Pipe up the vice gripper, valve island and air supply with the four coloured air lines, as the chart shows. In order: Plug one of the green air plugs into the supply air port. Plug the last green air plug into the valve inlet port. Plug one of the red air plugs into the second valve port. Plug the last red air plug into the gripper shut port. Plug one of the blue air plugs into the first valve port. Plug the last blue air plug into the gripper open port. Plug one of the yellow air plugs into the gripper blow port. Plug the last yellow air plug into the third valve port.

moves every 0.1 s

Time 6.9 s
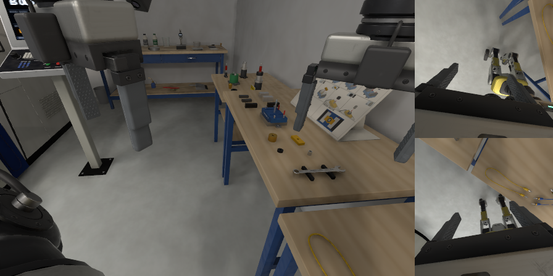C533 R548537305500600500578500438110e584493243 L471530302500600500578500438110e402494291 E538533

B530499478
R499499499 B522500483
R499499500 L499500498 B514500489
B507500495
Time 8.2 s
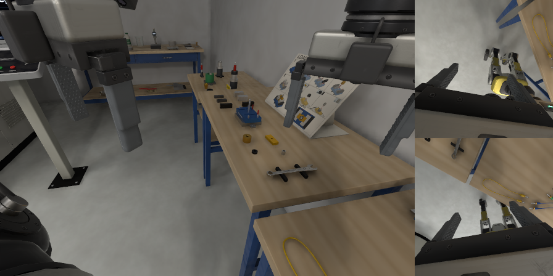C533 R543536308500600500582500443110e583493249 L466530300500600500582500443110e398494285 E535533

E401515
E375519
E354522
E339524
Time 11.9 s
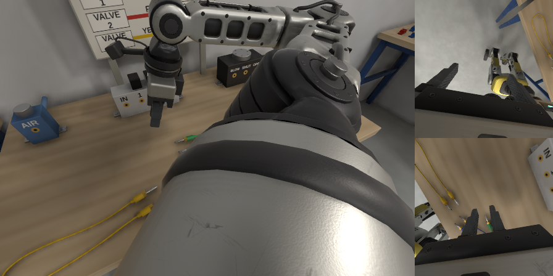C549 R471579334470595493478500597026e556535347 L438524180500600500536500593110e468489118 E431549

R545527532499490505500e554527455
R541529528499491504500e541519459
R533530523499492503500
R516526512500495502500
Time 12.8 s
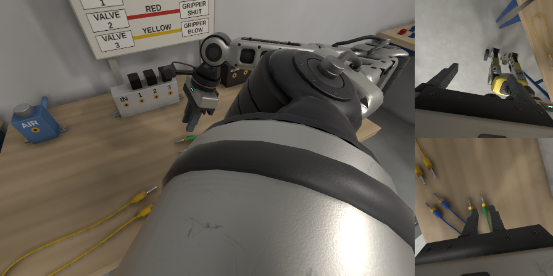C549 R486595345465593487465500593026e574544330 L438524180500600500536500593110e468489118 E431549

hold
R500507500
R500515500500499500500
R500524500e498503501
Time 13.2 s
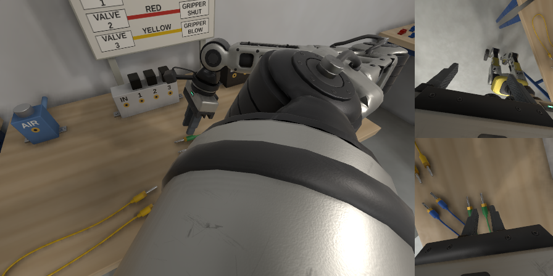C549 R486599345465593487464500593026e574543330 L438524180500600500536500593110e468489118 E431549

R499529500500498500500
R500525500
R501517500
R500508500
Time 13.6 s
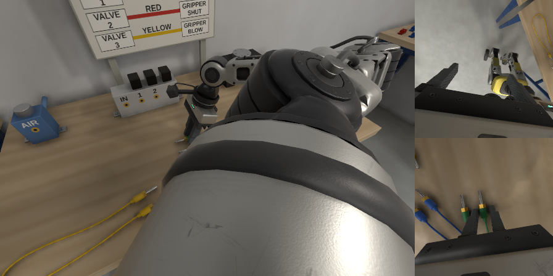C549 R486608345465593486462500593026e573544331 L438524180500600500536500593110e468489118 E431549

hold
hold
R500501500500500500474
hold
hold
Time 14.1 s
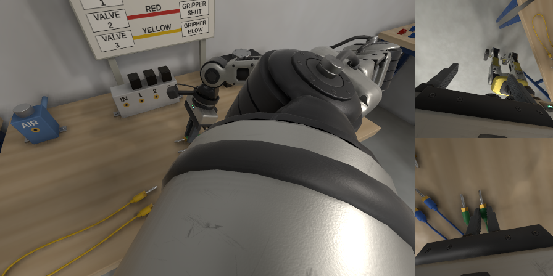C549 R486608345465593486462500593014e573544332 L438524180500600500536500593110e468489118 E431549

hold
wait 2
R499493501
R498484501500501500500
R492471498500503500500e498500502
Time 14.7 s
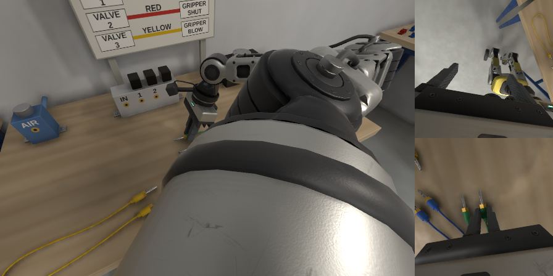C549 R486605345465593486463500593014e573543331 L438524180500600500536500593110e468489118 E431549

R483464495500507500500e492501508
R464473490500515500500e477495524
R448487486500522500500e459485539
R440496484500525500500e446478545
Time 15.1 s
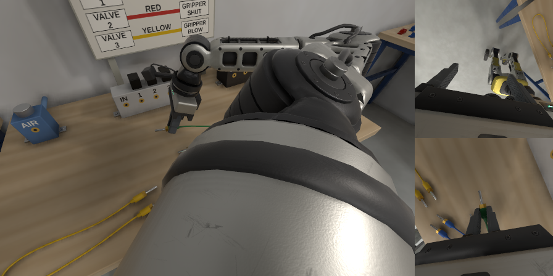C549 R472594341464593494482499598014e564540341 L438524180500600500536500593110e468489118 E431549

R439497484500526501500e432469544
R439498484500526501500
R439499482499526501500
R440498483499526501500
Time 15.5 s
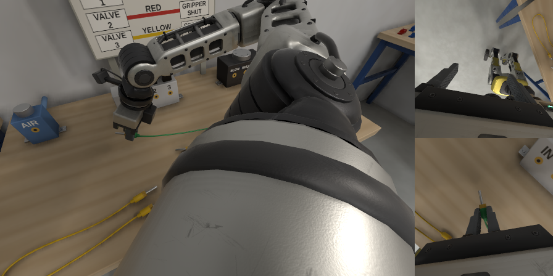C549 R446594334464593508519499598014e531527356 L438524180500600500536500593110e468489118 E431549

R440498483499526501500
R440498484500526501500
R440498483500526500500
R441498483500525500500
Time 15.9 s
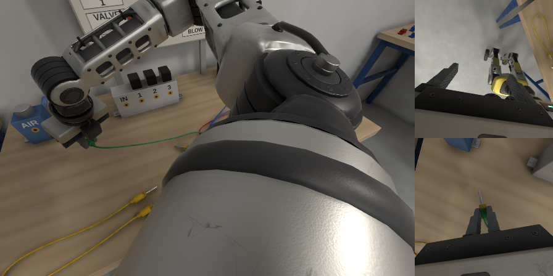C549 R421593327469593521555499584014e495519353 L438524180500600500536500593110e468489118 E431549

R441498482500525501500
R442498482500526501500e437502461
R443499484500525501500e441505455
R447503494500521501500e453508457
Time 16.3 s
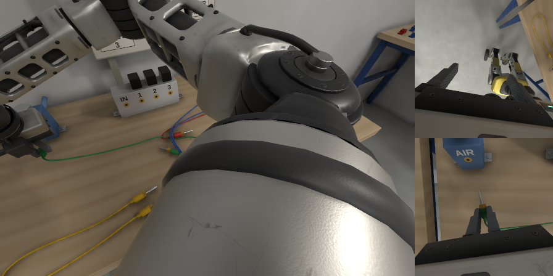C549 R396592320479593531582499558014e468520337 L438524180500600500536500593110e468489118 E431549

R455508504500516501500
R470509512500509501500
R485508513
R495504510
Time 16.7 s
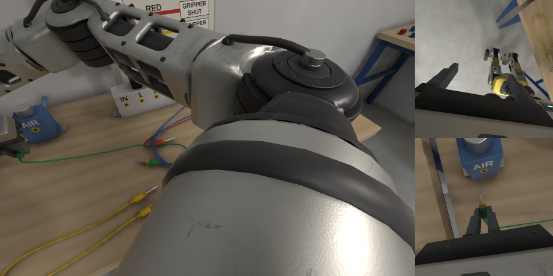C549 R382596323484593533590500544014e458526326 L438524180500600500536500593110e468489118 E431549

hold
hold
hold
hold
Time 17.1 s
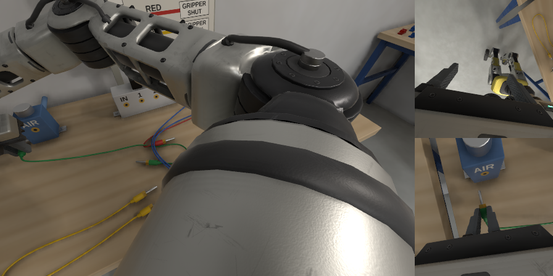C549 R382596324483593533589500545014e458526327 L438524180500600500536500593110e468489118 E431549

R501501505
R503502511
R504503517500501500500
R503503519
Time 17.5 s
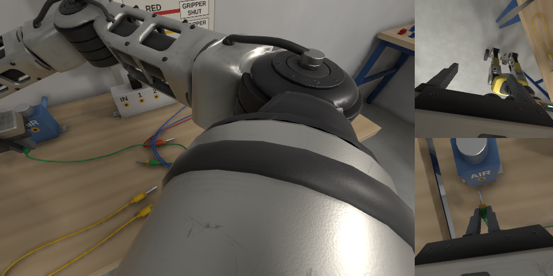C549 R383597328483593533590500544014e459526328 L438524180500600500536500593110e468489118 E431549

R500502517
R497500513
R496499510
R496500507
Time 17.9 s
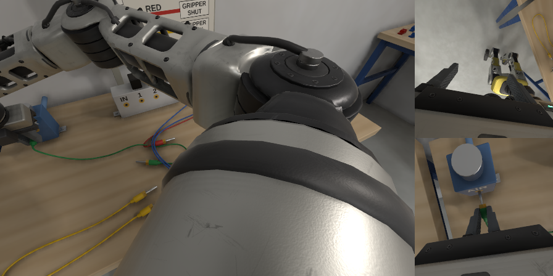C549 R382597334484593533590500544014e460528329 L438524180500600500536500593110e468489118 E431549

hold
R499499502
hold
hold
R498499505501500500500
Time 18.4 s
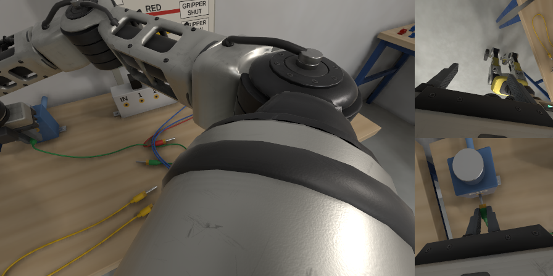C549 R382597335483593533590500544014e460528329 L438524180500600500536500593110e468489118 E431549

R495500509
R494500512
R494500514501500501500
R494500513
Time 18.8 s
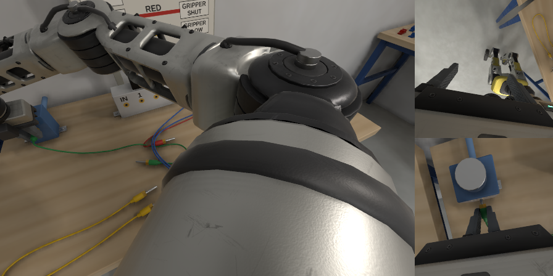C549 R380597338484593533590500544014e458529328 L438524180500600500536500593110e468489118 E431549

R493501515502500502500
R494501513
R497500507
R499500502501500500500
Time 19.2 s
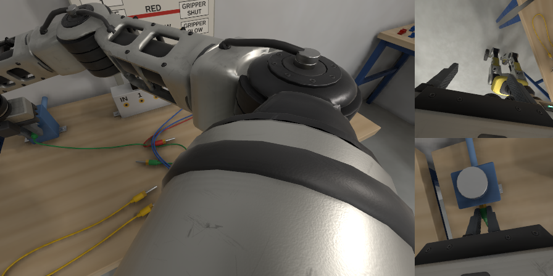C549 R379597340484593534590500544014e458530327 L438524180500600500536500593110e468489118 E431549

R501500498
R502500498500500500500
hold
hold
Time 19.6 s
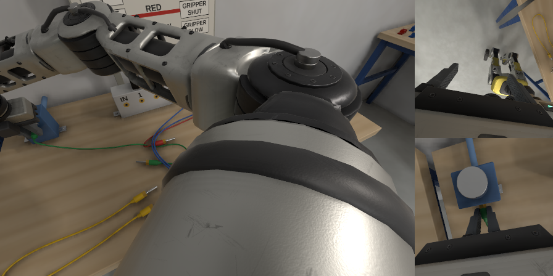C549 R379597340483593534590500544014e459530328 L438524180500600500536500593110e468489118 E431549

R501499498500500500512
hold
hold
hold
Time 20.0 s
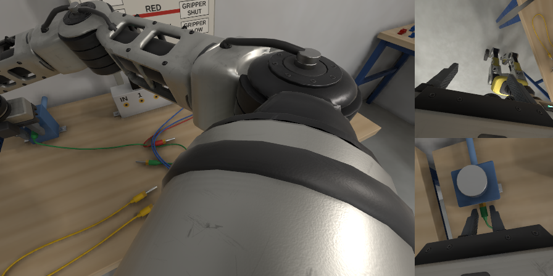C549 R380597340483592534590500544026e459529328 L438524180500600500536500593110e468489118 E431549

R501498498
R502493495
R506485488e505486505
R511478479500499500500e506479507
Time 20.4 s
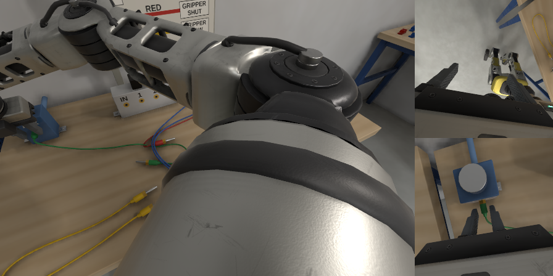C549 R381594337483593534590500544026e460527329 L438524180500600500536500593110e468489118 E431549

R518478472500492499500
R525486471499481499500
R528494473499473500500
R528498475500471500500
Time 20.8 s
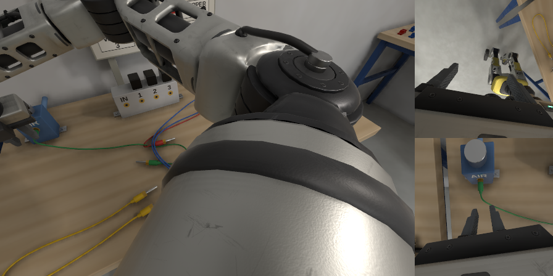C549 R390588325476593529577500564026e468520337 L438524180500600500536500593110e468489118 E431549

R528499475500470500500
R528499476500470499500e525494518
R528499477500471499500e523495515
R528499476499471499500e523497514
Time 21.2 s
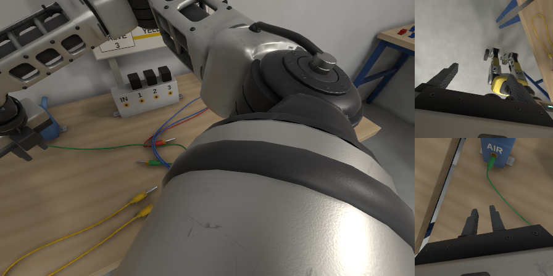C549 R402587315466592517542499591026e479518345 L438524180500600500536500593110e468489118 E431549

R526499477499472499500
R524499480500475500500
R519499484500480500500
R513500489500487500500
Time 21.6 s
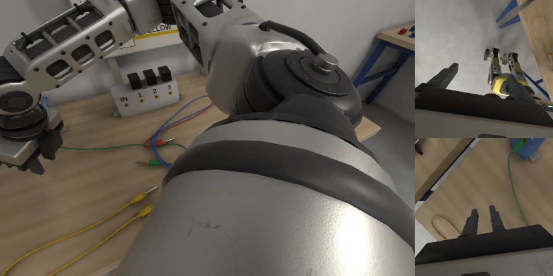C549 R412586306462593503507500600026e487518350 L438524180500600500536500593110e468489118 E431549

R507500494499493499500
R503500498499497499500
R500500500500499500500
hold
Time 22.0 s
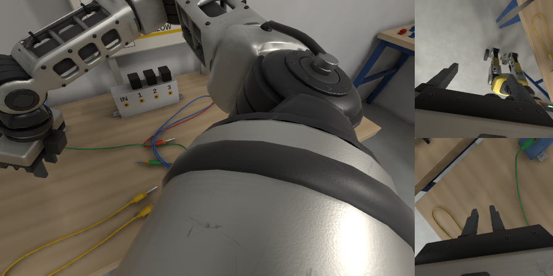C549 R414586305462593500500500600026e488518350 L438524180500600500536500593110e468489118 E431549

hold
B500500496
B500500485
B500500470
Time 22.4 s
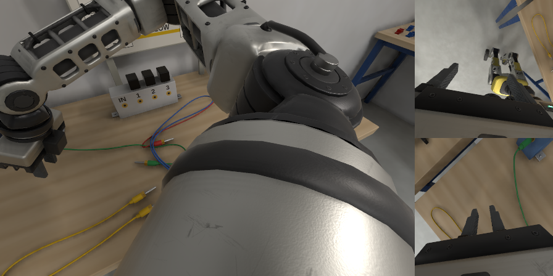C549 R414586305462593500500500600026e488518350 L438524180500600500536500593110e468489118 E431549

R501500501 L500500501 B500500454
B500500442
R501500501 B500500433
B500500429
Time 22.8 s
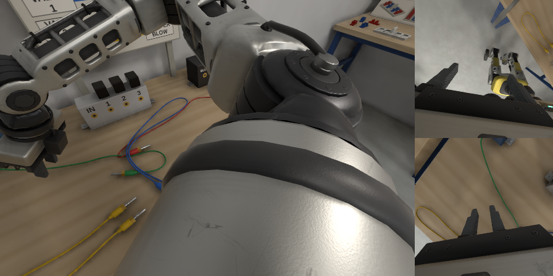C549 R414586305462593500500500600026e488518350 L438524180500600500536500593110e468488118 E431549

R500500501500501500500 B500500429
R500500500 B500500433
B500500440
B500500452
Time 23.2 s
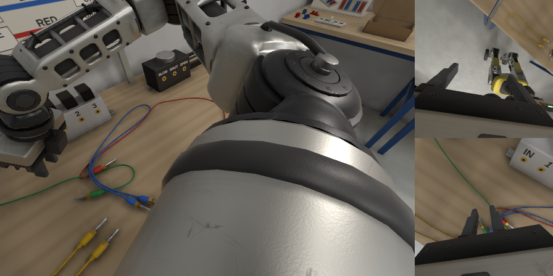C549 R414586305462593500501500600026e488518350 L438524180500600500536500593110e468488118 E431549

B500500466
R499500499 B500500483
hold
R499500499500499500500 L500500499
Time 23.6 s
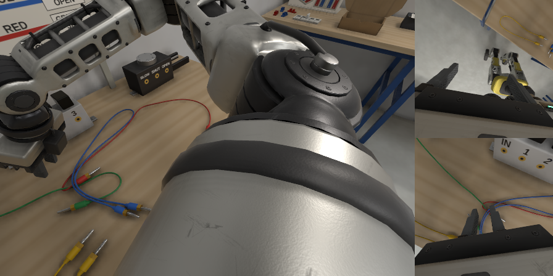C549 R414586305462593500501500600026e488518350 L438524180500600500536500593110e468488118 E431549

hold
hold
R500500500
R503502497500497500500
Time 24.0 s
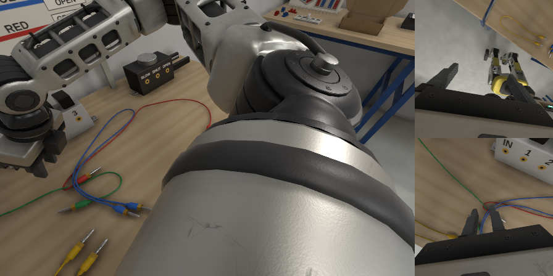C549 R414586305462593500500500600026e488518350 L438524180500600500536500593110e468489118 E431549

R507505493500494500500
R513509488500489500500
R518512483500484500500
R522514480500482500500
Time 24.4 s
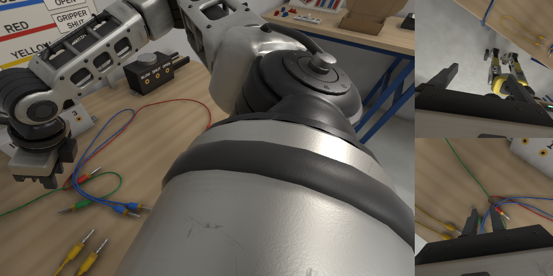C549 R420591299463593493481500598026e490520351 L438524180500600500536500593110e468489118 E431549

R521514481500482500500
R516510486500486500500
R510506491500491500500
R505503495
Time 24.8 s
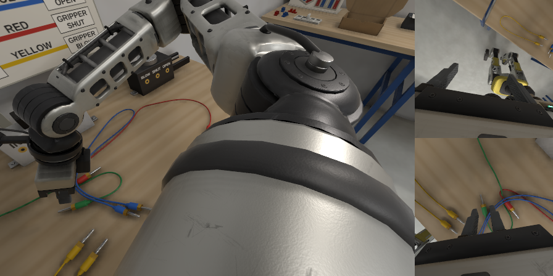C549 R426594293465593487464500593026e492522352 L438524180500600500536500593110e468489118 E431549

hold
hold
hold
R495504497
R490509494
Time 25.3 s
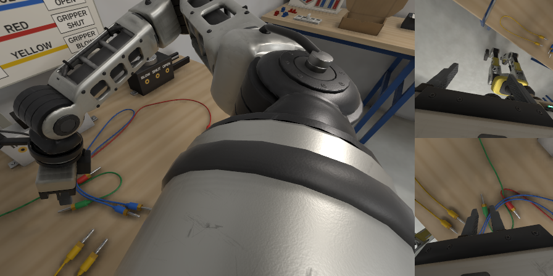C549 R426595293465593487464500593026e491523352 L438524180500600500536500593110e468489118 E431549

R489520493500499500500e482507492
R490528494e482509492
R495528496e487511494
R499521499e495511498
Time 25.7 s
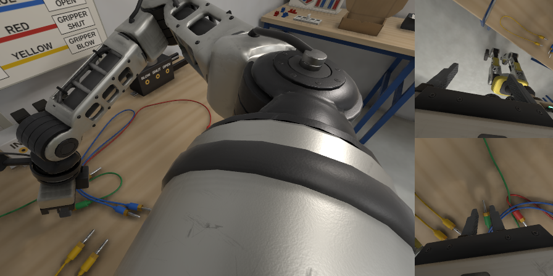C549 R422606290465593486463500593026e484527349 L438525180500600500536500593110e468489118 E431549

R506512502
R512504505
R513500506
R511500505
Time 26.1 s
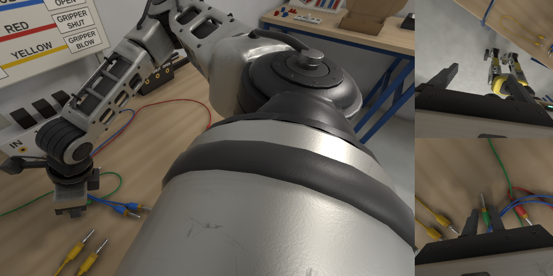C549 R425608292465593486464500593026e487529351 L438524180500600500536500593110e468489118 E431549

R506500502
hold
hold
hold
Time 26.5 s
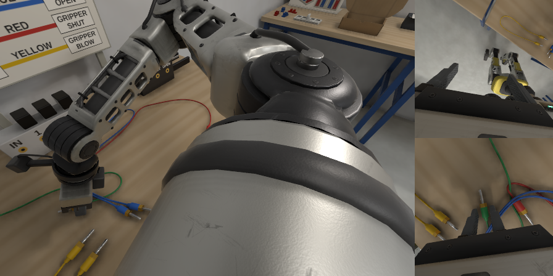C549 R427608293465593486463500593026e488529351 L438524180500600500536500593110e468489118 E431549

hold
hold
hold
hold
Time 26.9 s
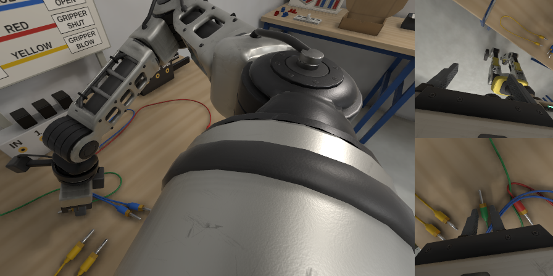C549 R427608292465593486463500593026e488529351 L438524180500600500536500593110e468489118 E431549

hold
hold
R499500501
R498500502500501500474
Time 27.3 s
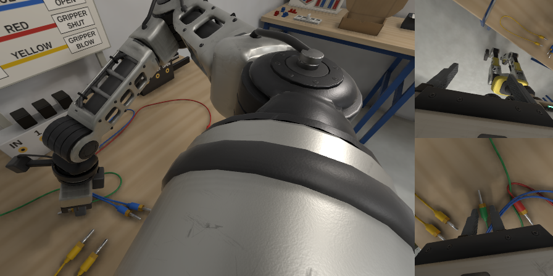C549 R427608293465593486463500593026e488529351 L438524180500600500536500593110e468489118 E431549

hold
hold
hold
hold
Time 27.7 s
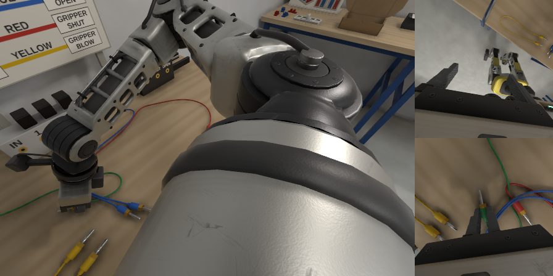C549 R426608293465593487464500593014e488529351 L438524180500600500536500593110e468489118 E431549

hold
hold
hold
R500494500
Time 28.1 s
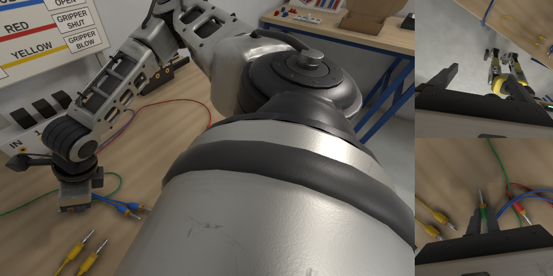C549 R426608293465593487464500593014e488529351 L438524180500600500536500593110e468489118 E431549

R499486500
R497473501500502500500
R493465502500507499500
R484471506500516500500
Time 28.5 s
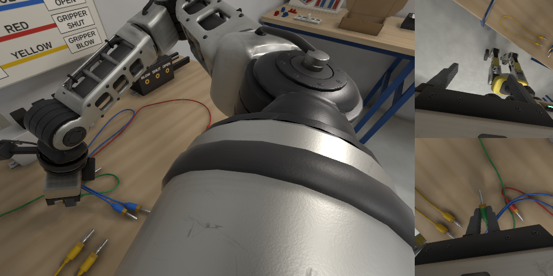C549 R425598293464593488468500595014e489524352 L438524180500600500536500593110e468489118 E431549

R476484510500524500500e485490492
R472493512500529500500
R471496512500530500500
R472497511500530500500
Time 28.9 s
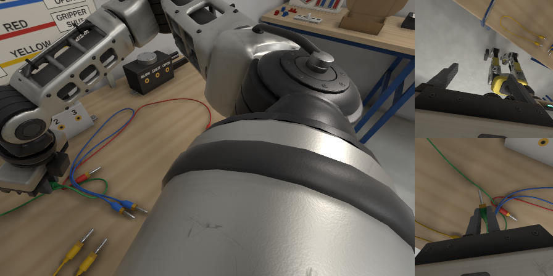C549 R414593298463593503507500600014e482521347 L438523180500600500537500593110e468488118 E431549

R473498511500529500500
R473498512500529501500
R473499513500528501500e476500482
R471503515500524500500e478500482
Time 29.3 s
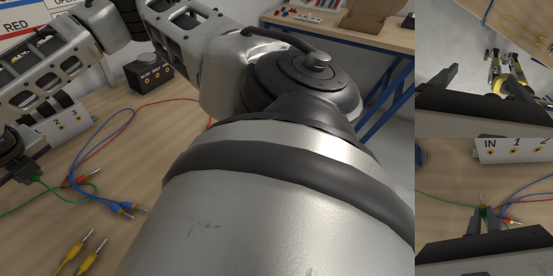C549 R402592303467593518548500588014e472522341 L438524180500600500536500593110e468489118 E431549

R470508518500518500500
R477510516500510500500
R485506511
R493503505
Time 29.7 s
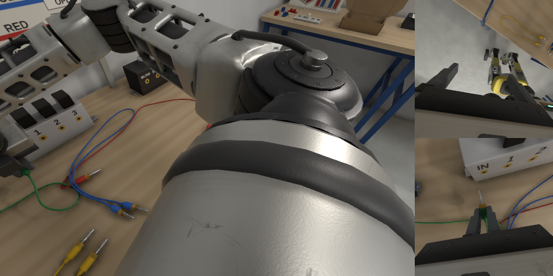C549 R393596310471593523563500578014e466524336 L438524180500600500536500593110e468489118 E431549

hold
hold
hold
hold
R500501505
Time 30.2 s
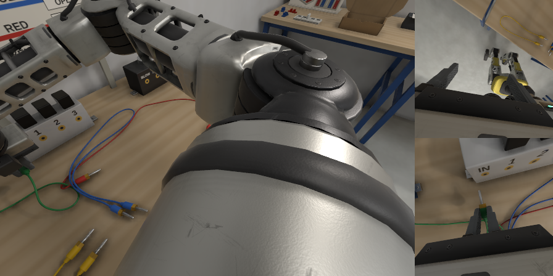C549 R392596310471593523563500578014e466525336 L438524180500600500536500593110e468489118 E431549

R499502511
R497503517
R495502518
R493501514
